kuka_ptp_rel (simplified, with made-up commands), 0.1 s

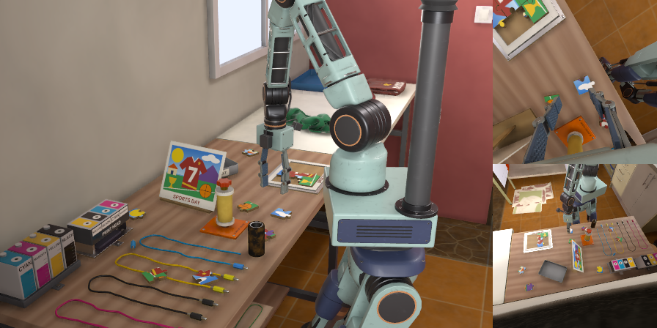R joints 40 30 -20 129 25 24 48, 227 -314 99, 1 -1 -100, -78 63 -1, 65. Torso joints 412. Base. Camera 219 1253 795, 5 -93 -37, -100 -5 -1

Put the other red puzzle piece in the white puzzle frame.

PTP_REL {A1 -3.18, A2 -1.23, A3 0.30, A4 3.39, A5 1.39, A6 -2.22, A7 3.05}
